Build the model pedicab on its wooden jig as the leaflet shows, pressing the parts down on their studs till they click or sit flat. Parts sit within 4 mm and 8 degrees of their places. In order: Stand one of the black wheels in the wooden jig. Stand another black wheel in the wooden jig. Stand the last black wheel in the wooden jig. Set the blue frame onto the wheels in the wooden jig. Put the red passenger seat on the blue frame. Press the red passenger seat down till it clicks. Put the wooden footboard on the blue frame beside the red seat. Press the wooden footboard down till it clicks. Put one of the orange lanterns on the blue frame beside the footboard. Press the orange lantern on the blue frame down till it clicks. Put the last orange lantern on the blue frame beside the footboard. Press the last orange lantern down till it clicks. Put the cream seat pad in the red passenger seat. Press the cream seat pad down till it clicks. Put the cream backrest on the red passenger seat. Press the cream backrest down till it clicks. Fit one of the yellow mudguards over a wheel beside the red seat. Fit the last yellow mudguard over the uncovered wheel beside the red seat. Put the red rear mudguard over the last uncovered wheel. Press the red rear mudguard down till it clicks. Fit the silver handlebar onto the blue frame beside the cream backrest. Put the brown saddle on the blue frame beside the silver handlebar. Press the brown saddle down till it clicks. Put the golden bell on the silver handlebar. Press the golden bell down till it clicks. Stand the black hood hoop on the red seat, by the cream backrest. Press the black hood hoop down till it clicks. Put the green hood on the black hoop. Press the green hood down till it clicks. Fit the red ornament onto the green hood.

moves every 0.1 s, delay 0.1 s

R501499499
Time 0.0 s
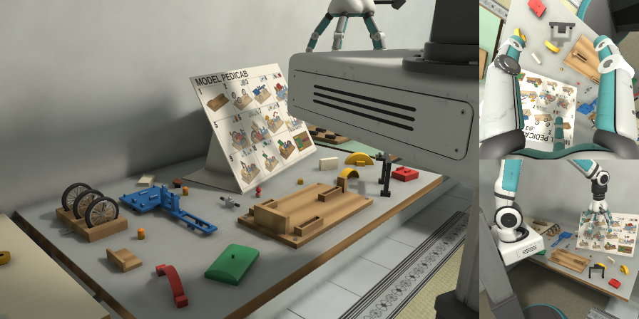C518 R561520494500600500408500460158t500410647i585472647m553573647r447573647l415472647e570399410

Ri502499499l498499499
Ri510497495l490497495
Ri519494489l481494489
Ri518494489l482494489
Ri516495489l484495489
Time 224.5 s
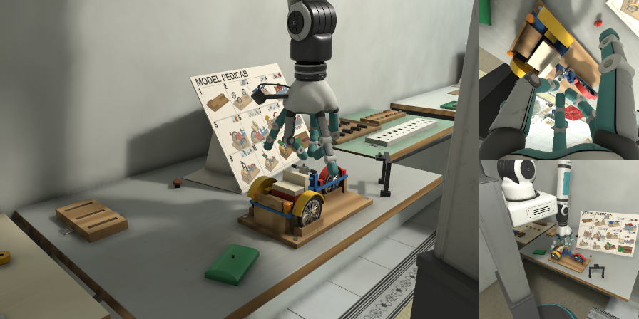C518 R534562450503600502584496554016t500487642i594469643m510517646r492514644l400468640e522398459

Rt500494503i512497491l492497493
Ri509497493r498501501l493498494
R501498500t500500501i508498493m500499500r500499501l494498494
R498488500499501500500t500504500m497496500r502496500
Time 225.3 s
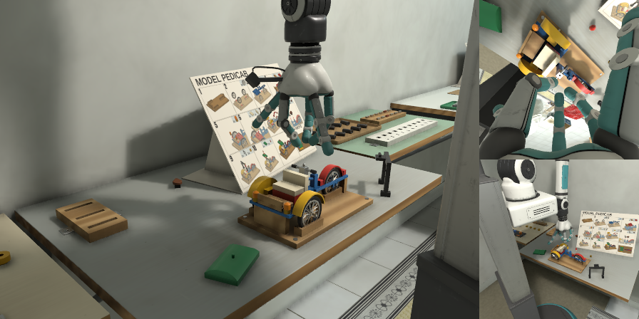C518 R529555450503600500586497551017t500484646i613464629m510514647r490513647l392465633e523391454

R455513502498507498500t500514492i496501503m492488493r508489493l498499498
R461514502499506498500t500501500i500499500m499498500r501499500l495498496
R468511503500504497500t500506497i499500501m496495497r504495497l497499497
R471510503502504497500t500493504i502499498m501504502r499504502l496499496
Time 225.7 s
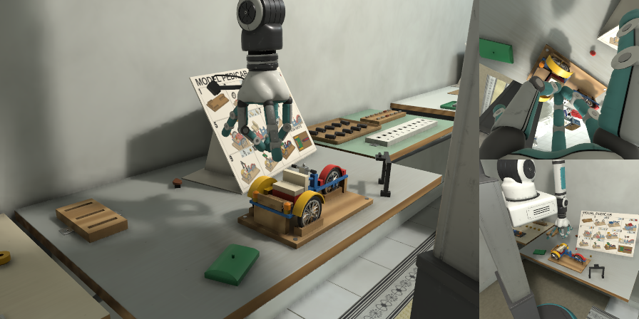C518 R510560450505600496591497542001t500493642i611464631m507507644r494507644l392465633e514396448

R468513506503506497500t500496503i501500499
R461516512503507496500m500503502r499503502
R460517519504507495500
R462517525505507495500
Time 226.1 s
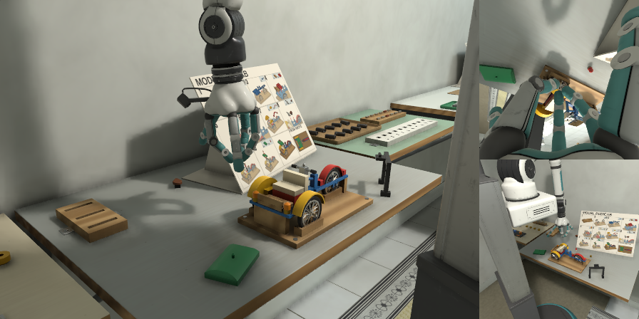C518 R495566454511599499593490534009t500488646i613463629m508510646r493510646l388464630e507404443

R465517529504507496500
R467517532503507497500
R468516534502507497500
R468516534502506497500
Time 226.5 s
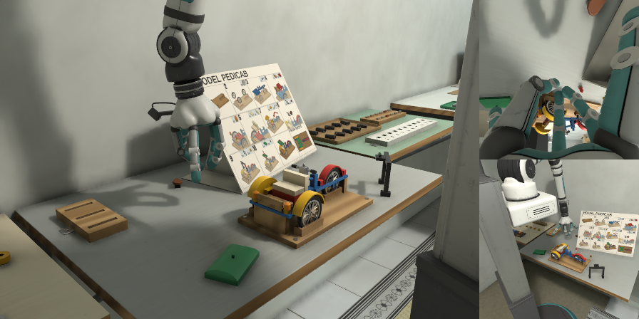C518 R479574466518598502595481523010t500487647i613463629m507511647r492510647l388464629e502418445

R469514534502505498500
R471511534502504499500
R482506534
R496502532501501501500
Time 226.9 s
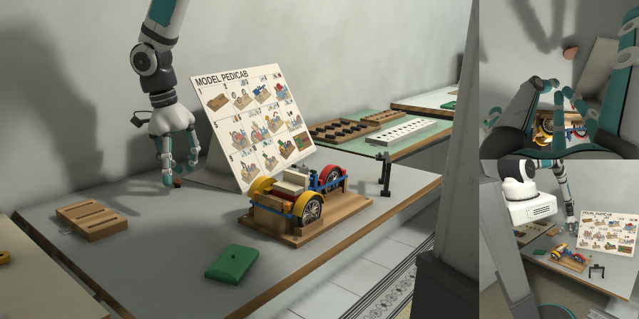C518 R466580481523597503596477515010t500487647i613463629m507511647r492510647l388464629e502436448

R501502523
R499506511
R498506503
R499502501
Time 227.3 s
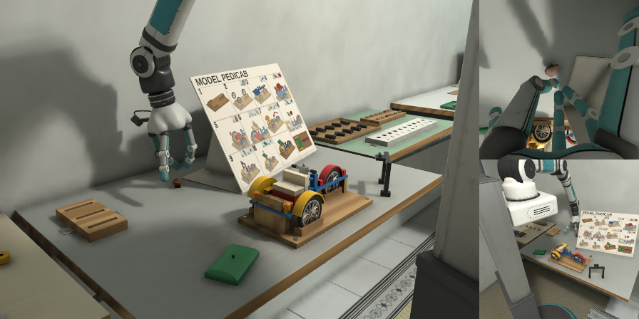C518 R464582491523597503596477514010t500487647i613463629m507511647r492510647l388464629e505444451

hold
hold
R503502503
R505505506
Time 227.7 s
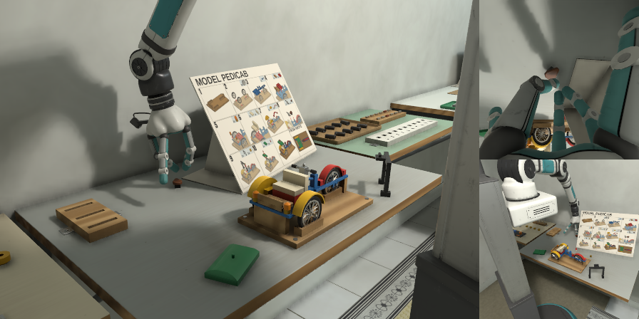C518 R463583492523597503596477514010t500487647i613463629m507511647r492510647l388464629e505445451

R504507504
R502507501
R501506499
R501505499
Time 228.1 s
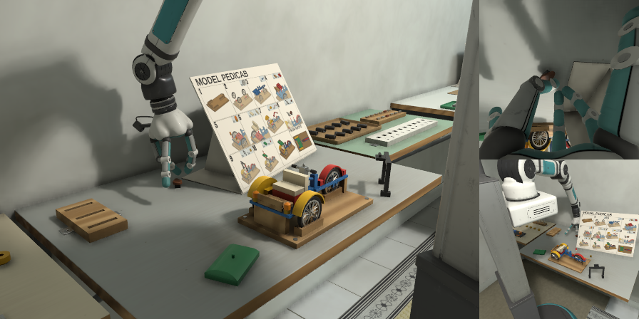C518 R464586494522597503596477514010t500487647i613463629m507511647r492510647l388464629e506449452

R501505499
R502506499
hold
hold
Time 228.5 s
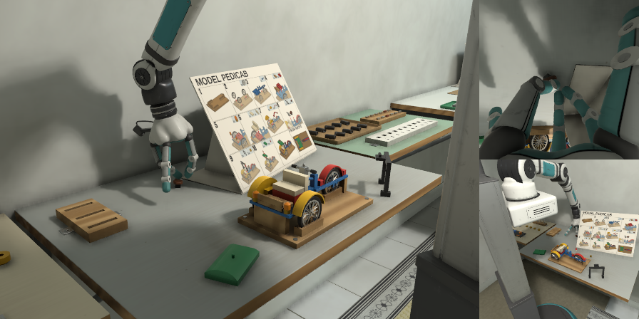C518 R464589494522597503596477514008t500490645i613463629m507511647r492510647l388464629e506452451

Rt500496502
Rt500495503
R501501498t500494503
R499501493
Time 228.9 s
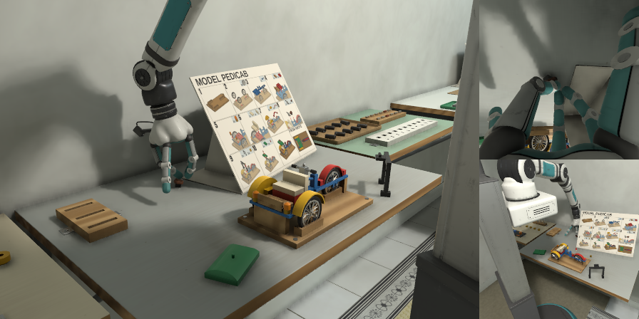C518 R464589494522597503596477514007t500491645i613463629m507511647r492510647l388464629e506452451

R498501487t500492504
R497501482
R496501480t500491505
R496502481t500490505
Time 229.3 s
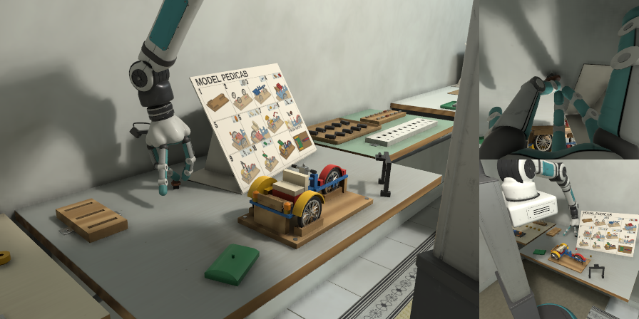C518 R463589489522597503596477514007t500491645i613463629m507511647r492510647l388464629e505451450

R497502484
R500502490t500490505
R501501495t500489505
R502496498
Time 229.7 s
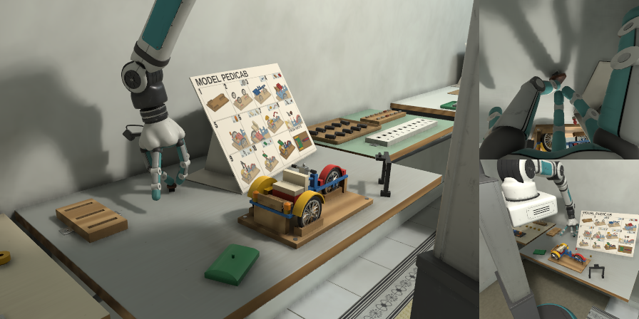C518 R461589483522597503596478514008t500490645i613463629m507511647r492510647l388464629e502450447

R502491499t500488505
R502485499
R502482499t500501500
R502486500t500507497
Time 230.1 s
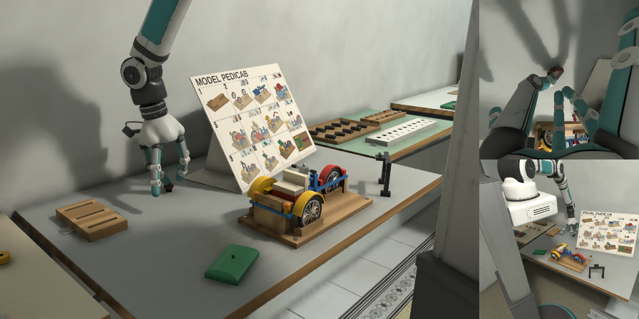C518 R461586483522597503596477514015t500479650i613463629m507511647r492510647l388464629e502445447

Rt500508497
hold
Rt500503499
R501498499500498500500t500500499m501501500r500501500
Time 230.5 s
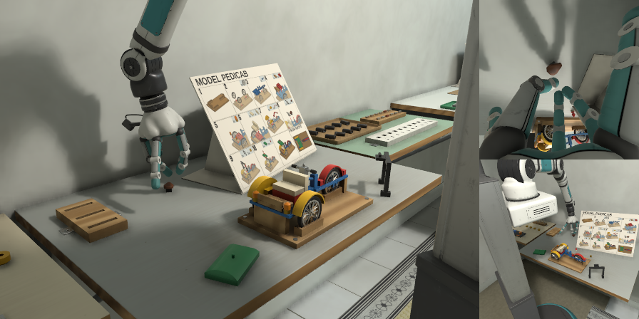C518 R461583483522597503596477514010t500486648i613463629m507511647r492510647l388464629e502442447

R501493499498491501500t500496500m503503500r498504500
R500489499496484502500t500492500m505506500r496507500
R499491500495476503500t500490500m506508500r494509500
R499496500494470504500t500489500m507509500r493509500
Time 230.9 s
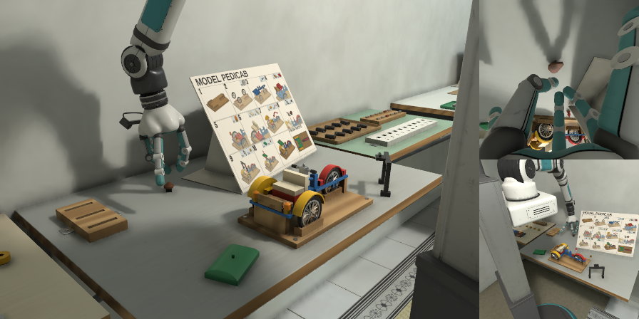C518 R460580483521598503594479527017t500483647i613463629m510513647r491513646l388464629e502439447

R498499501494467504500m505507500
R498501501494467504500t500496500
R498501500494467504500
R498501500495467505500
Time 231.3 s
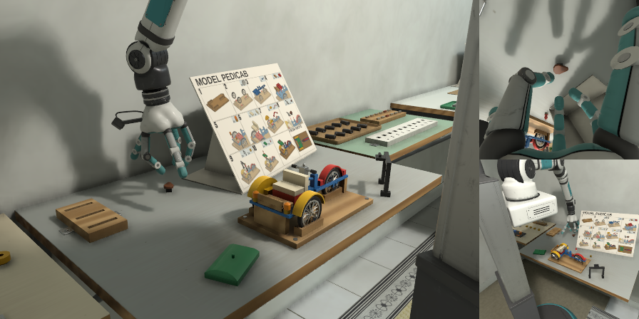C518 R459580483514599503572488569038t500473647i613463629m516521647r484521646l388464629e502436448

R499502500496466505500
R499502500497466505500
R499502500498466504500
R500503500498468504500
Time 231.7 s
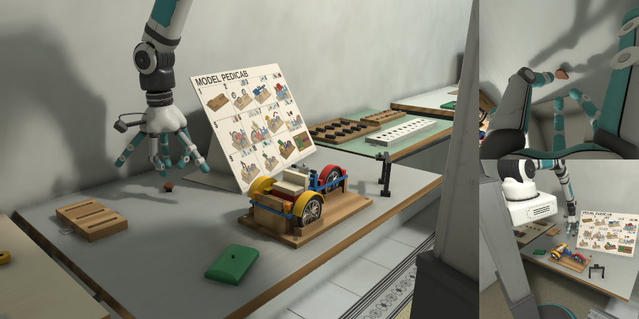C518 R458581484506600501530497595039t500473647i613463629m516522647r484522647l388464629e503435450

R500506500498474504500
R501509500499481503500
R501507500500490502500
hold
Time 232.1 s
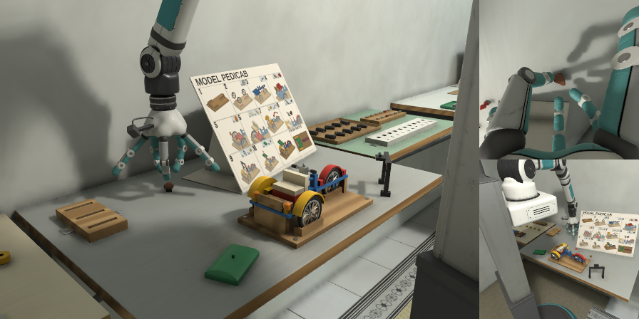C518 R457584484500600500490500600039t500473647i613463629m516522647r484522647l388464629e504437451

hold
R502498499500500500500
R501499499
R501503500500501500500
R501508501
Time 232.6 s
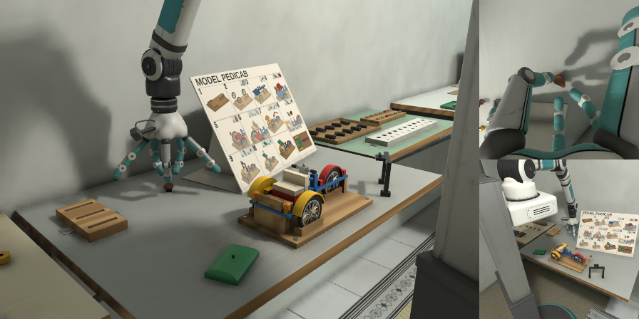C518 R457585484500600500487500599039t500473647i613463629m516522647r484522647l388464629e504438451

R502512500
R502513500
R501509499
R501505499
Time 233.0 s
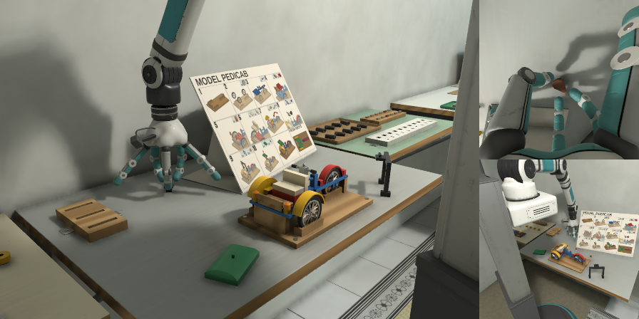C518 R457590484500600500488500599039t500473647i613463629m516522647r484522647l388464629e504443451

R501502500
hold
hold
hold
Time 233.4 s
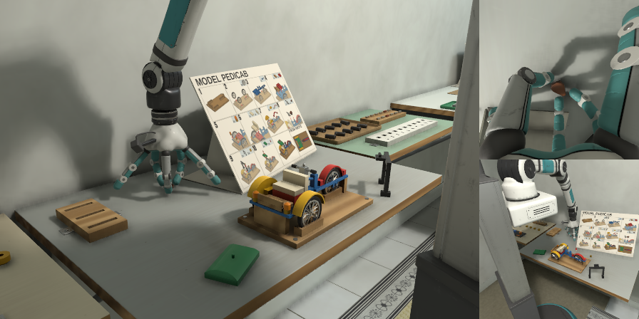C518 R457592484500600500488500599039t500473647i613463629m516522647r484522647l388464629e505445451

Rt500504500m498497500r502497500
Rt500506500m497496500r503496500
Rt500506500m497496500
Rt500506500m496496500r503496500
Rm496496500r503496500
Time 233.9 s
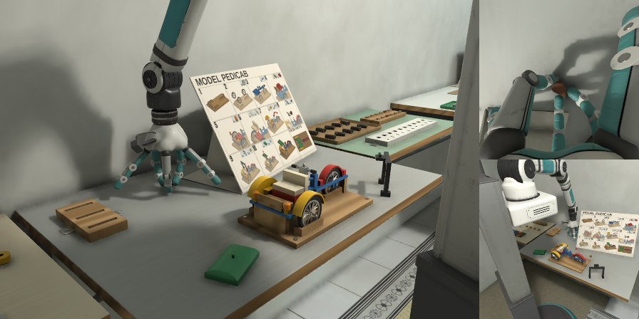C518 R457592484500600500488500599029t500479647i613463629m514519647r486518647l388464629e505445451

Rt500503499i499500501m498498499r501498499
Rt500506497i496501503m497495497r503496498l503501503
Rt500509495i494502505m496494496r505494496l506502505
Ri494502505l506502505
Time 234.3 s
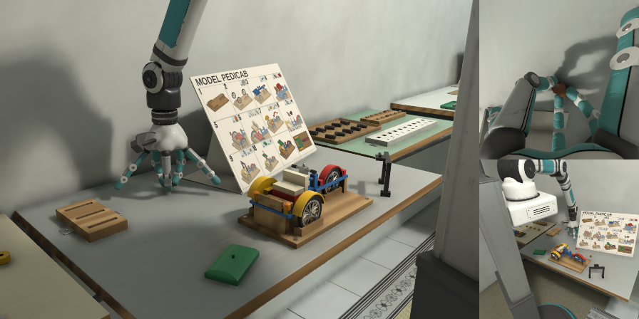C518 R457592484500600500488500599023t500482646i610464631m512516646r488516646l389464630e505445451

Ri494502505m495494497l506502505
Ri494502505l506502505
Ri494502504l506502504
Ri494502504l506502504
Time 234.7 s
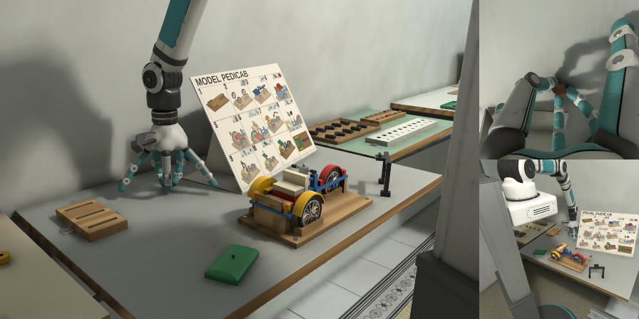C518 R457592484500600500488500599022t500483646i603466637m512516646r488516646l396466637e505445451

R502492498500499500500i494502504l506502504
R503479497500495500500i493502504l507502504
R507470490500488500500i493502504l507502504
R515467479500479500500i493502504l507502504
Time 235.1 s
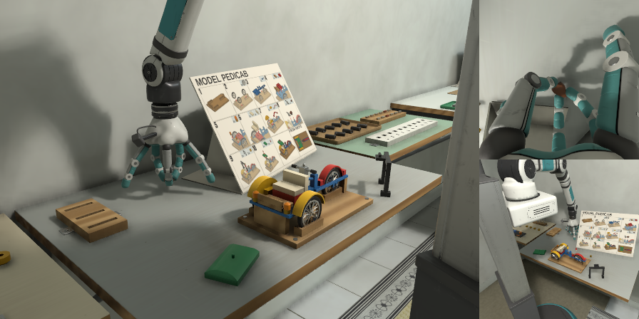C518 R458586483500600500483500599022t500483646i596469641m512516647r488516646l404469642e504440451

R522469469500473500500i494502503l506502503
R526473464499471500500
R529477462499470500500
R529479461500470500500
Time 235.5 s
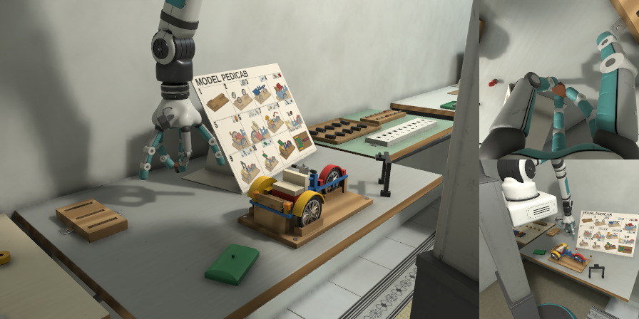C518 R467574470499600500446500584022t500483646i589471645m512516647r488516646l410471645e504421448

R530480461500470500500
R533480463500470499500
R537481468500471499500
R541483473500471500500
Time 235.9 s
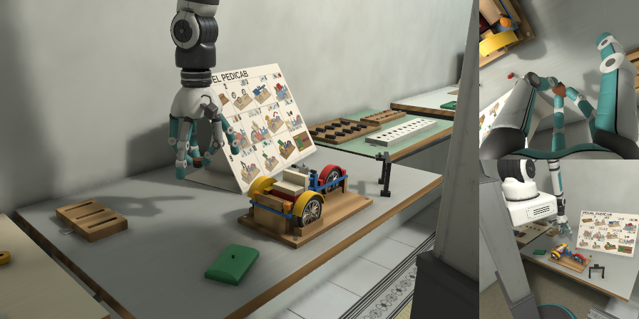C518 R480566453500600500414500551022t500483646i589471645m512516647r488516646l411471645e504406441

R545485480500470500500t500507497m494495496r506495497
R549486488500470499500
R548489496499472499500
R543492503499475500500
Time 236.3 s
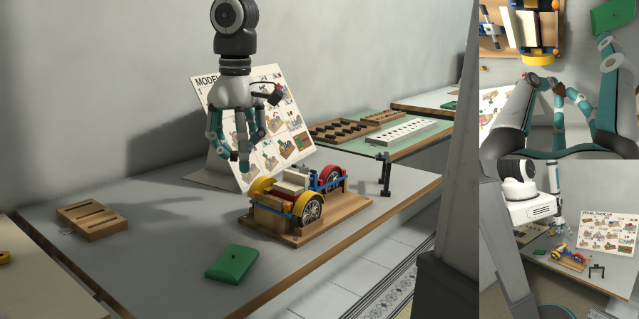C518 R500560446500600500400500509022t500483646i589471645m511516646r488516646l411471645e509396440

R540494507500477500500
R542495511500476499500
R547497514500472499500
R550500516500470500500
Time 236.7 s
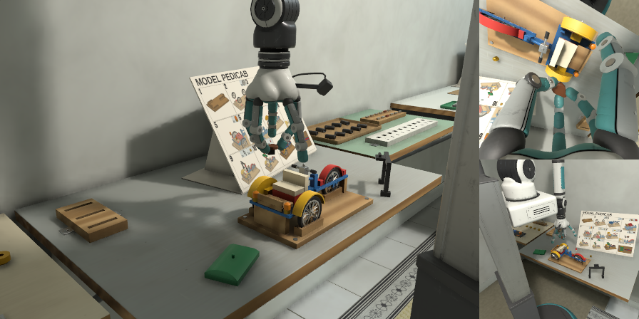C518 R518558450500600499404500472022t500483646i589471645m511516646r488516646l411471645e517393449

R549503516499471501500
R541509513499474501500
R530515509500478501500
R517518505501486500500
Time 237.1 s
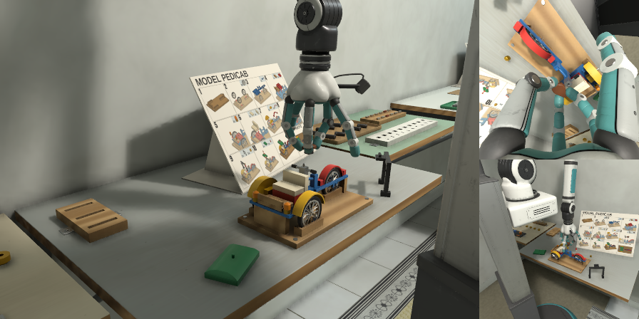C518 R537560456499600497423497436022t500483646i589471645m511516646r488516646l411471645e531396464

R507518501501494500500
R501512499500498500500
hold
R501500500
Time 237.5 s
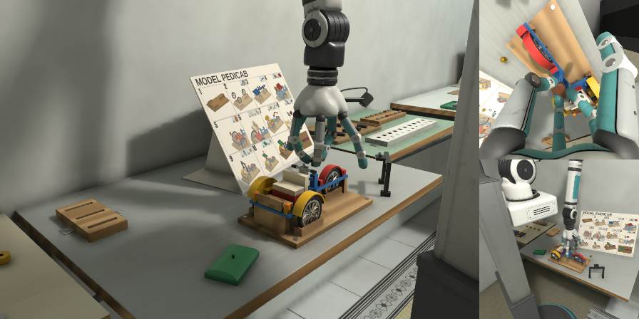C518 R539567457499600498430497429022t500483646i589471645m511516646r488516646l411471645e533403470

hold
hold
R501501499501499500500
R500502500501498500500
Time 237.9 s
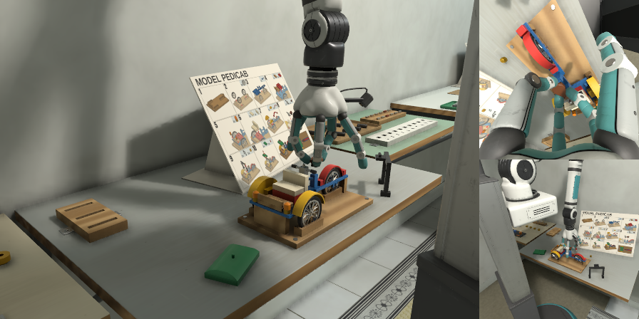C518 R539567457499600498430498429022t500483646i589471645m511516646r488516646l411471645e533404470

R500504500
R501505500501499500500
R501505499
R501504500
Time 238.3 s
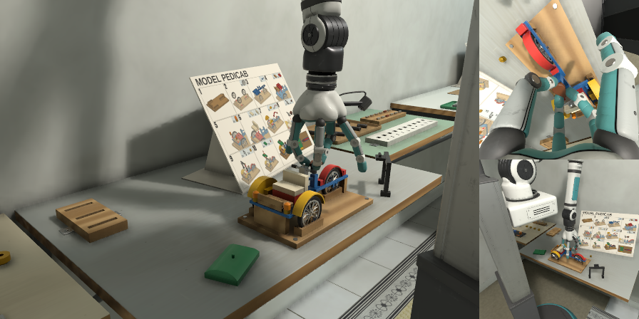C518 R539569457499600499431499427022t500483646i589471645m511516646r488516646l411471645e532406470

hold
hold
Rr506494496
R501500499
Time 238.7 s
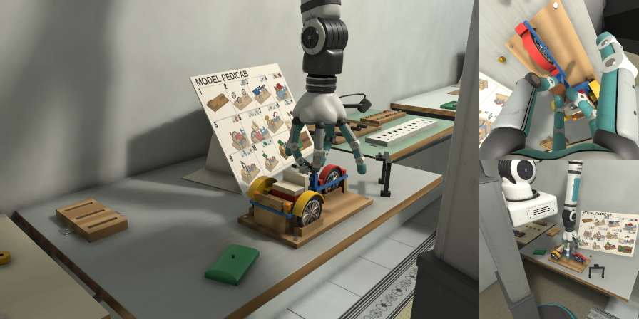C518 R539570457499600499431499427022t500483646i589471645m511516646r488516646l411471645e532407471

Rt500505497m495496497r506495496
R501501499t500502499m498498499r502498499
R502502500t500500499m500501500r500501500
Rt500499500r499501500
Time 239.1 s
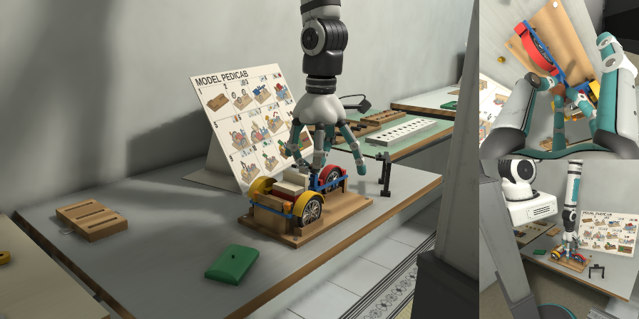C518 R539571457499600499431499427023t500482646i589471645m512516646r488516646l411471645e532407471

Rm500501500
R501499499t500499500m501501500r500501500
Rt500498500m501502500r499502500
R501497499t500496500m503503500r498504500
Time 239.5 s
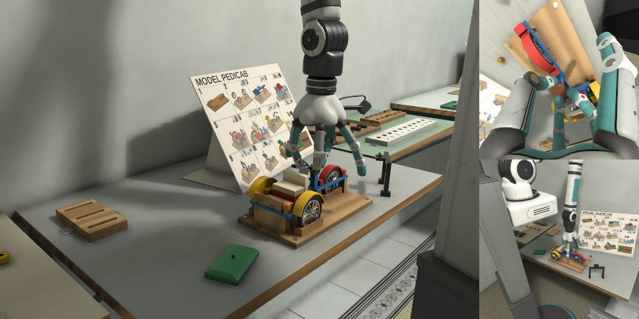C518 R539571457499600499431499427026t500481646i589471645m513518647r487518647l411471645e532408471

R501493500t500496500i503499499m502502500r498503500l497499499
R501490500t500496500i512496493m501501500r499501500l488496493
R501489499i513496492l484495491
R501492499i513496492l483495488
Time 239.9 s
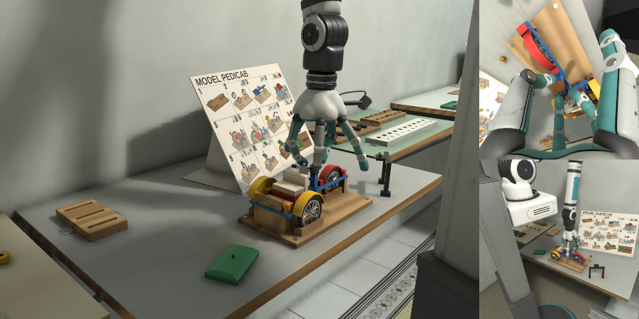C518 R539568457499600499431499427033t500476646i595469642m514520647r485520647l404469642e532405470

Ri511497492l488496491
Ri509497493l495498496
Ri508498494l494498494
Rm499499500l496499496
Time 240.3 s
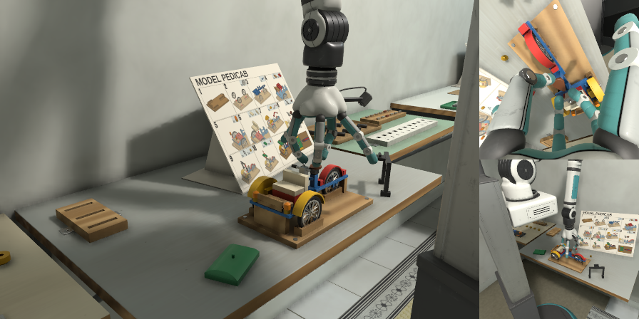C518 R539567457499600499431499427034t500476646i609465633m514520647r485520646l391464632e532403469

R501499499500502500500t500504500m497496500r503497500
R500499497501503499500t500507500m495493500r505494500
R500499497501502499500t500510500m494491500r506491500
Rt500511500r507491500
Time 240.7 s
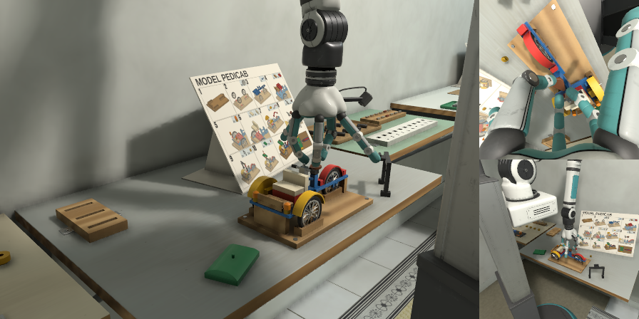C518 R539567456500600500429500429024t500480646i613464629m511516647r488517647l387464629e531403469

Rt500507496i499500501m495493496r504494496l501500501
Rt500500501i500499500m499499499r501499499l500499500
Rt500501501m498498500r501498500l500499500
Rt500507497i499500500m496495497r504494497l501501501
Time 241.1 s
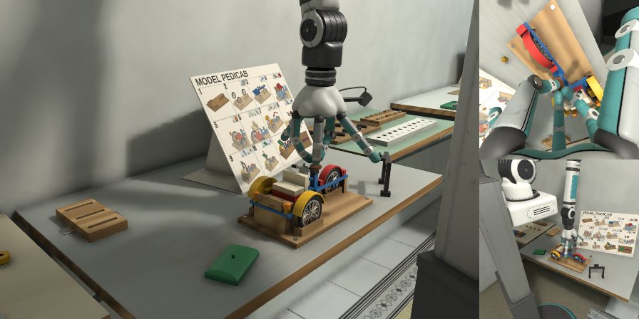C518 R539567456500600500429500429009t500487646i612463630m507510645r492510645l387463629e531403468

Rt500500501i500500499m500501501r499501501l500501500
Rt500500501i501500499m499500501r501500501
Rt500507496i502500498m495495496r505495496l501500501
Rt500500501i504499497m500501500r501501500l499499499
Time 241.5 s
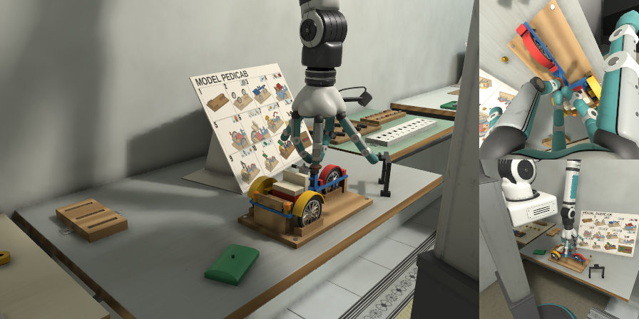C518 R539567456500600500429500429007t500490646i609464632m507509647r492509646l388464629e531403468

R501501500t500498501i503499497m500501500r501500500
R501504500i504499496m500502502r501502502
R501508499i502499498
R501510499
